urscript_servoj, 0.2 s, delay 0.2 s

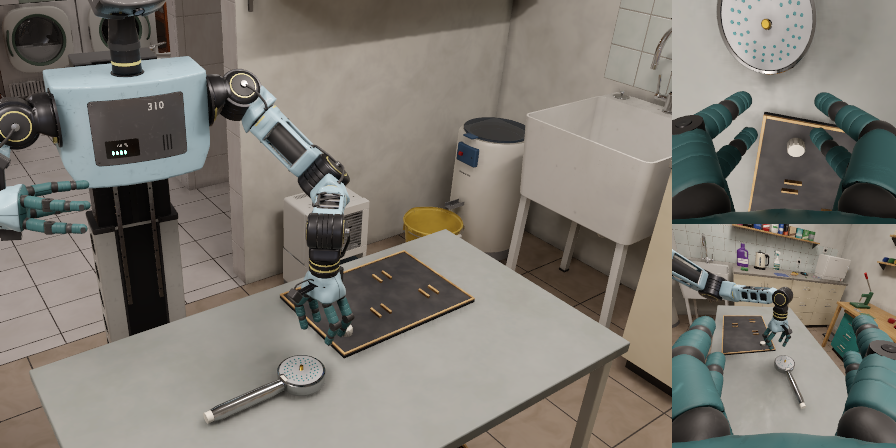R joints 11 52 6 116 130 -66 26, 435 -172 400, 19 98 -7, 97 -18 18, 112, tips 19 -66 131, 19 66 131, -19 66 131, -19 -66 131. L joints 43 33 -41 84 50 -100 49, 526 237 85, 1 -1 -100, -94 -33 -1, 52, tips 18 33 131, 19 -35 131, -19 -33 131, -19 33 131. Torso joints 761. Base. Camera 1518 -270 932, -77 41 -48, 45 89 3
servoj([0.1898, 0.9132, 0.1133, 2.0332, 2.2741, -1.1525, 0.4578]) # right
rq_move(0) # right
set_thumb([0.019, -0.066, 0.131]) # right
set_index([0.019, 0.066, 0.131]) # right
set_middle([-0.019, 0.066, 0.131]) # right
set_ring([-0.019, -0.066, 0.131]) # right
servoj([0.7509, 0.5820, -0.7196, 1.4663, 0.8713, -1.7403, 0.8593]) # left
rq_move(137) # left
set_thumb([0.018, 0.033, 0.131]) # left
set_index([0.019, -0.035, 0.131]) # left
set_middle([-0.019, -0.033, 0.131]) # left
set_ring([-0.019, 0.033, 0.131]) # left
set_torso([0.761])
set_base([0.000, 0.000, 0.0000])

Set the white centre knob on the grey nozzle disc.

servoj([0.1922, 0.9129, 0.1103, 2.0306, 2.2730, -1.1525, 0.4572]) # right
servoj([0.4889, 0.8727, -0.5490, 1.6762, 0.9767, -1.6757, 1.0543]) # left
rq_move(159) # left
set_thumb([0.018, 0.029, 0.130]) # left
set_index([0.019, -0.028, 0.130]) # left
set_middle([-0.019, -0.027, 0.130]) # left
set_ring([-0.019, 0.027, 0.130]) # left
set_base([0.000, 0.000, 0.0001])
